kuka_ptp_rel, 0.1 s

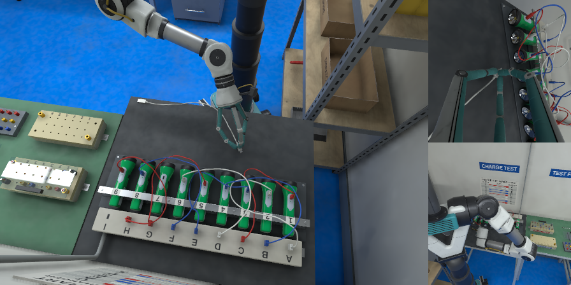R joints -26 37 -35 121 -32 -53 129, 392 -220 844, 71 -4 -70, 29 -89 35, 4, tips 0 -12 199, 2 0 198, -10 7 199. Torso joints 518. Base. Camera 668 -429 1594, -39 17 -91, 40 92 0

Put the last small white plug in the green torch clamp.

PTP_REL {A1 0.69, A2 -1.76, A3 1.24, A4 -1.06, A5 -0.24, A6 -1.84, A7 1.34}
GRIP(0.0)
